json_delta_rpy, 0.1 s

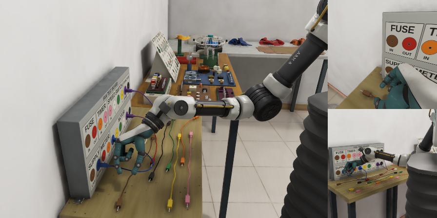R 602 -288 68, 30 54 -79, 93 -33 13, 12, tips 15 27 124, 15 66 125, 7 43 74, -10 40 66, -21 39 60. Base. Camera 752 303 532, -37 -83 -42, -91 41 0

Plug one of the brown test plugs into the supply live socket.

{"arm": {"position": {"x": 2.9, "y": 2.6, "z": -6.8}, "rotation": {"roll": 2.9, "pitch": 1.2, "yaw": -2.1}}}
